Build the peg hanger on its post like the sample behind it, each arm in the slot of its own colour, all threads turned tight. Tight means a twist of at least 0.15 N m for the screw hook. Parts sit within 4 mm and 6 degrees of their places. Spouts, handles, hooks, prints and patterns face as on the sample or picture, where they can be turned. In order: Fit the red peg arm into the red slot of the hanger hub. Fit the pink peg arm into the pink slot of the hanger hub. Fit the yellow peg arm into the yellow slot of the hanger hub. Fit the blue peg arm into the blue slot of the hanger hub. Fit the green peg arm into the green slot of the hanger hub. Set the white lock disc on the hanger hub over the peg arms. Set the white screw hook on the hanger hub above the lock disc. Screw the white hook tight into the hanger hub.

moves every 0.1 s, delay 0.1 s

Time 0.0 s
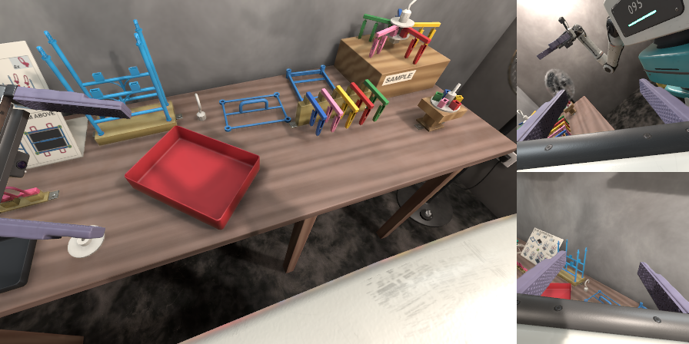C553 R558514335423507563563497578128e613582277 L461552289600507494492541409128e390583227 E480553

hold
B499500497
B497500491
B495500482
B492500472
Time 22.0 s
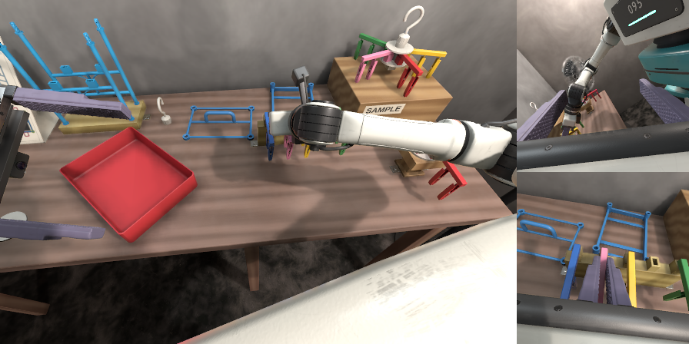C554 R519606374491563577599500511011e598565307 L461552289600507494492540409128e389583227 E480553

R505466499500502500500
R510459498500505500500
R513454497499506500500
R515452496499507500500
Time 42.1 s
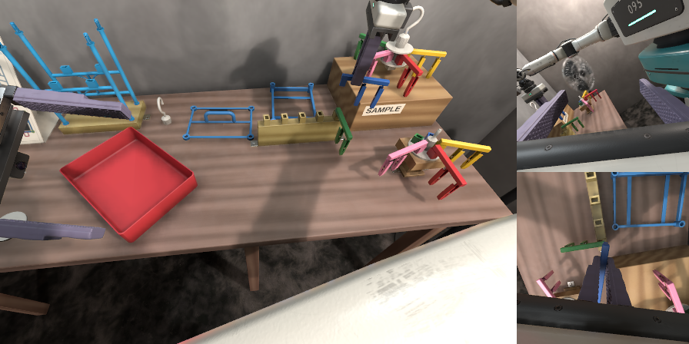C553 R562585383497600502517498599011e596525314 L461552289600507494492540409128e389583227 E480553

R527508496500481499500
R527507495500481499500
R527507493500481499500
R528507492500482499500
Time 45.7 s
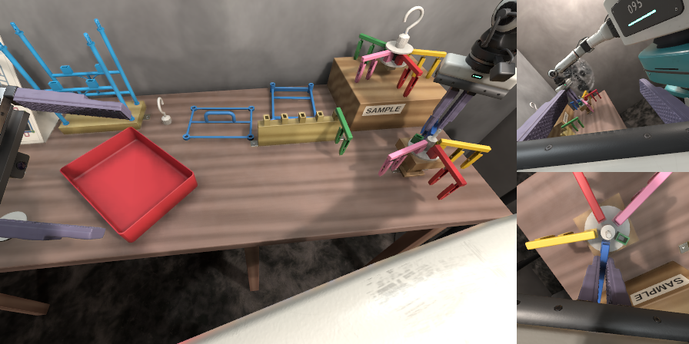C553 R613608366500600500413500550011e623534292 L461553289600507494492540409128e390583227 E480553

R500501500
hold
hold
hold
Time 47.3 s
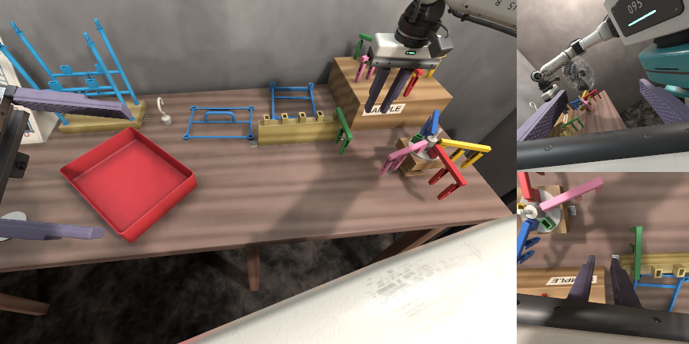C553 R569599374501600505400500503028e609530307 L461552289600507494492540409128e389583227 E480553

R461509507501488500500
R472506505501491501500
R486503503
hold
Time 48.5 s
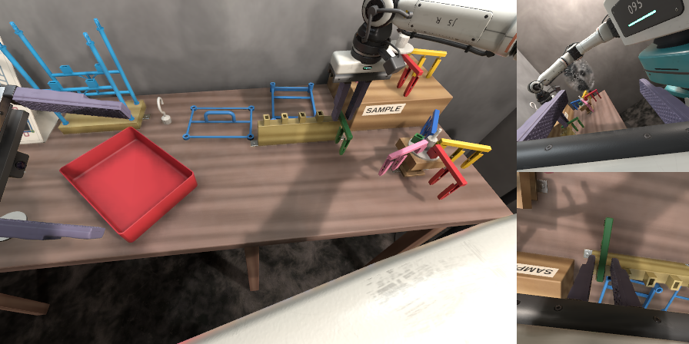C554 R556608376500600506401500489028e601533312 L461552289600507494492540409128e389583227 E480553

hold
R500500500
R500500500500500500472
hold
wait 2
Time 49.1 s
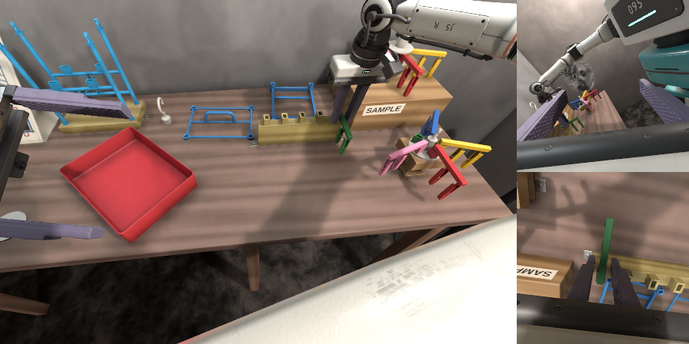C553 R556609376500600506401500489015e601533312 L461552289600507494492540409128e389583227 E480553

hold
hold
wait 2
R500490500
R501481500500502500500
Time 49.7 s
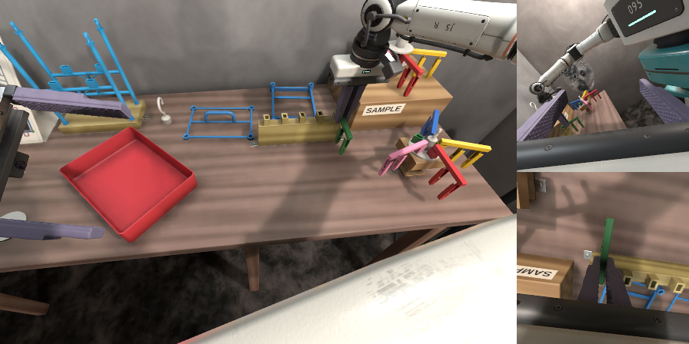C553 R556609376500600506401500489011e601533312 L461552289600507494492540409128e389583227 E480553

R504484499500508501500
R509493497500515501500
R511498497500518500500
R510498497500518500500
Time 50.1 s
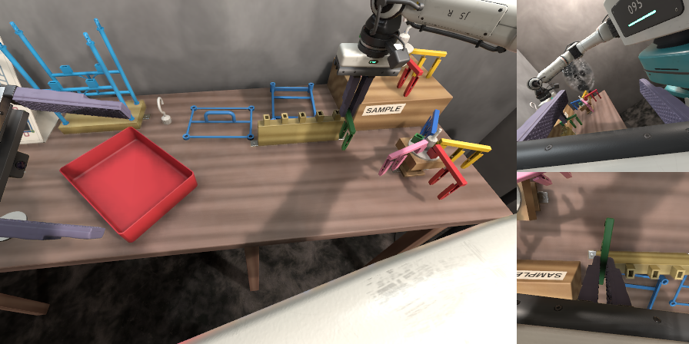C554 R559603375500600506400499505011e603532311 L461552289600507494492540409128e389583227 E480553

R510498497499518501500
R511497497499519501500
R511497497500519500500
R510497496500518500500e506496495
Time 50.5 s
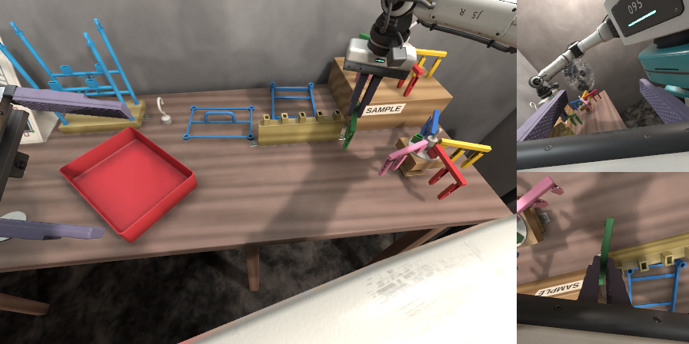C554 R564602374501600506407499536011e607531308 L461552289600507494492540409128e389583227 E480553

R510497496500518501500e507495494
R511496497499518501500
R511496497499518501500
R510497497500518500500
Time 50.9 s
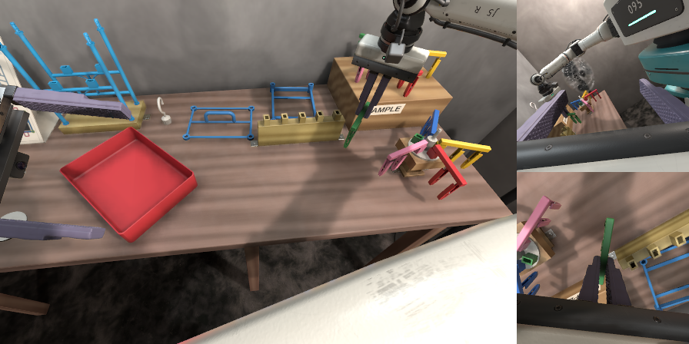C553 R568601373501600505418498557011e609530307 L461552289600507494492540409128e389583227 E480553

R510497497500518500500
R511496497500518501500
R511496496499518501500
R510497496499518500500
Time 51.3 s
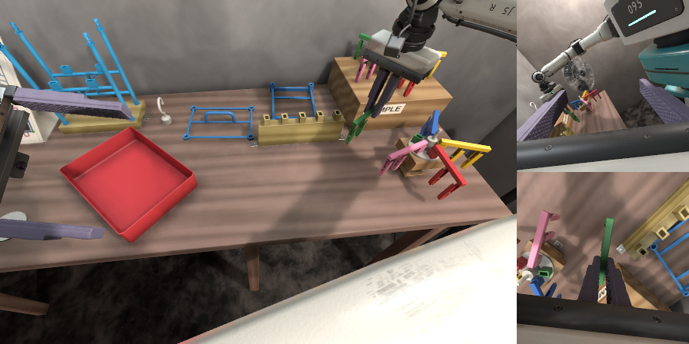C553 R573599371501600505437497578011e611530305 L461552289600507494492540409128e389583227 E480553

R510497497500519500500
R510496497500518501500
R510496497500518501500
R511497497500518500500
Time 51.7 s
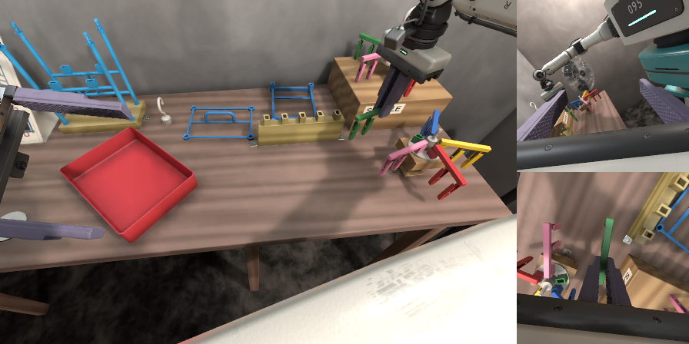C553 R578598370502600503465497594011e614530302 L461552289600507494492540409128e389583227 E480553

R510497497500518500500
R510496497499518501500
R511496496499518501500
R511497496500519501500
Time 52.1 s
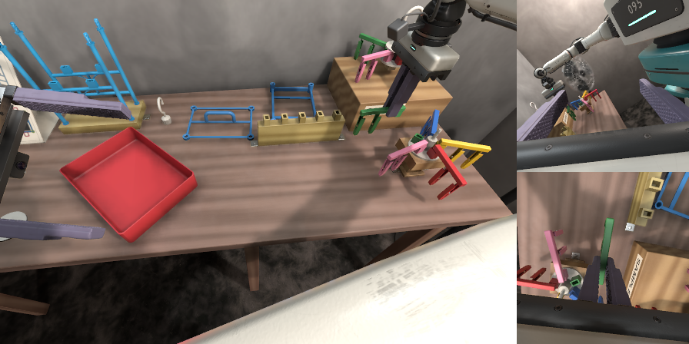C553 R582596368502600502489498599011e615530300 L461552289600507494492540409128e390583227 E480553

R510497497500518500500
R510497497500518500500
R510497497500518501500
R510498497500518501500
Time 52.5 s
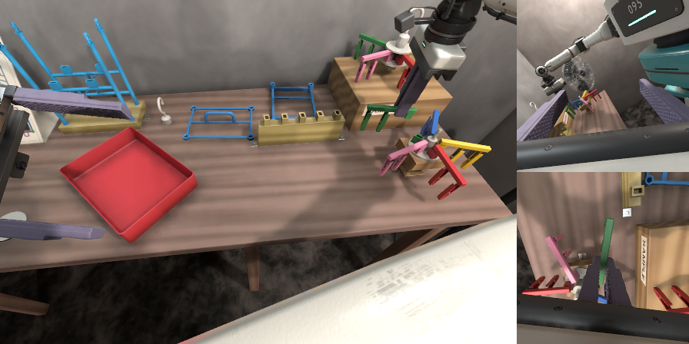C554 R587595367501600502517498599011e618531298 L461552289600507494492540409128e390583227 E480553

R511499497499518500500
R511501497499518500500
R510502497500518501500
R510503496500518501500
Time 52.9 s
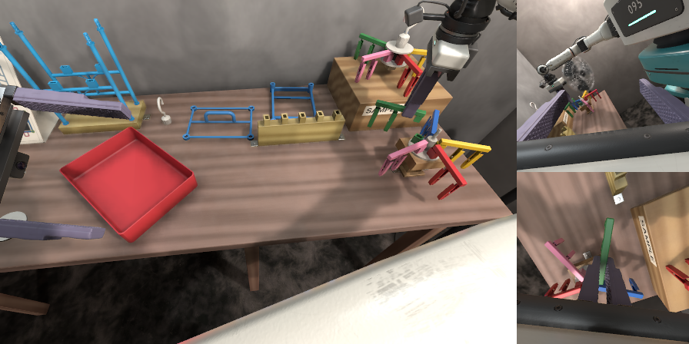C554 R591595366501600501544499590011e619531296 L461552289600507494492540409128e390583227 E480553

R510506496500518500500
R510509497500518500500
R509512498500516500500
R508513498500514501500
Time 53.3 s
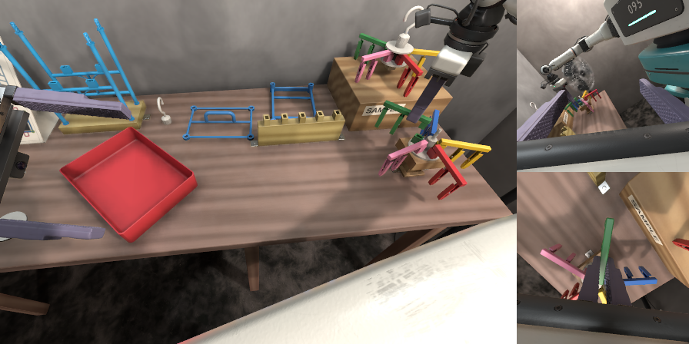C553 R596599364500600500568499573011e622532293 L461552289600507494492540409128e389583227 E480553

R504509498500508501500
R501503499
hold
hold
R500500500
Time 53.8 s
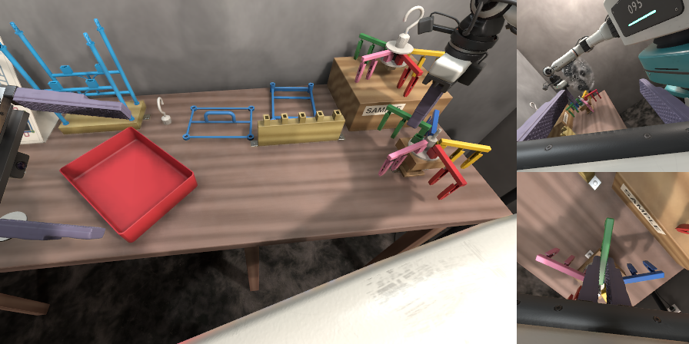C553 R597601364500600500573500568011e622533292 L461552289600507494492540409128e389583227 E480553

hold
R500501500
R500503500e498497501
R500506500499501499500
R499508501
R500510500500500500500
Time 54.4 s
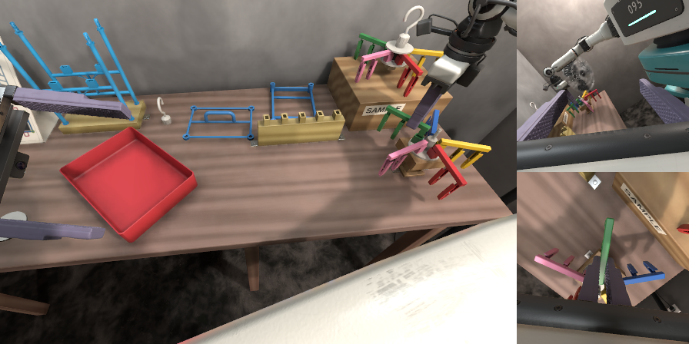C553 R597603364500600500574500567011e622532293 L461552289600507494492540409128e389583227 E480553

R501511500
R500510500
R500508500
hold
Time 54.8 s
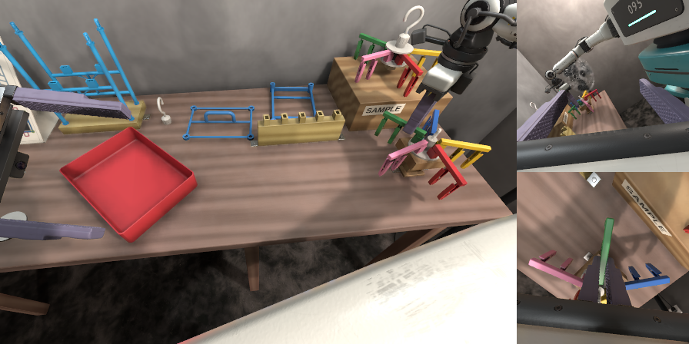C553 R597607364500600500574500567011e622533293 L461552289600507494492540409128e389583227 E480553

R500501500
hold
hold
R500501500500500500517
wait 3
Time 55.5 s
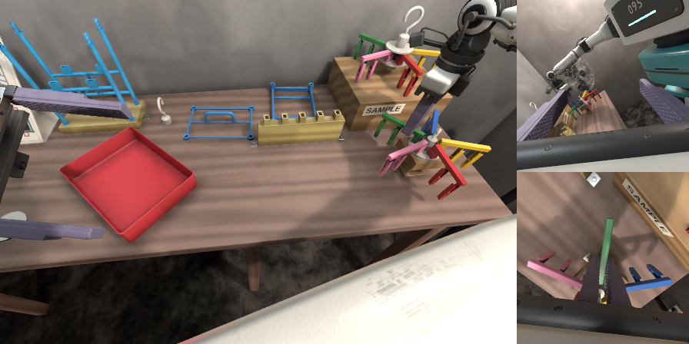C553 R597608364500600500574500567025e622533293 L461552289600507494492540409128e390583227 E480553

hold
hold
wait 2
E508498
E532492
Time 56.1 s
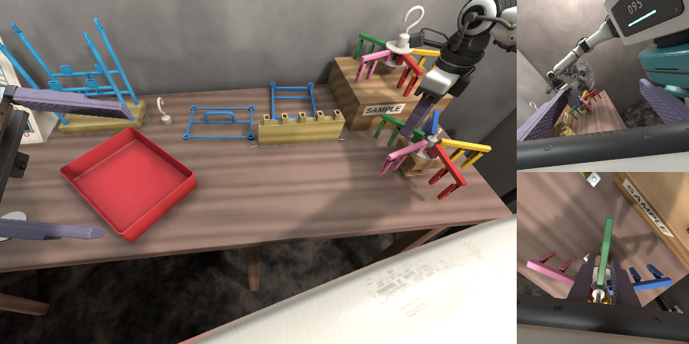C553 R598608363500600500574500567028e622533292 L461552290600507493491540409128e389583228 E481553

E565484
E595477
E611474
E608474
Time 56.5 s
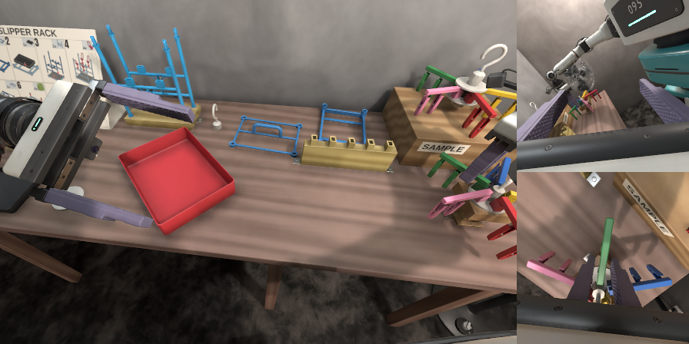C549 R637610321500600500593500538028e636535247 L483554299591507460461540417128e395584264 E500548

E586479
E553487
hold
hold
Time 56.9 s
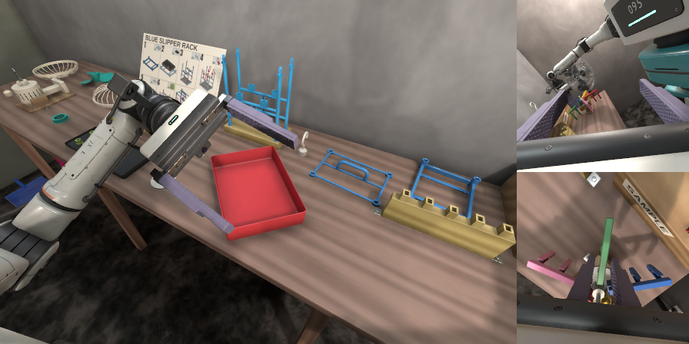C545 R658611278500600500600500510028e635536207 L504556300576507436439540432128e409586293 E517544

hold
hold
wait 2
R501490501504502499500 L493507509499496502460
R502480502509505499500 L485515518497491505460
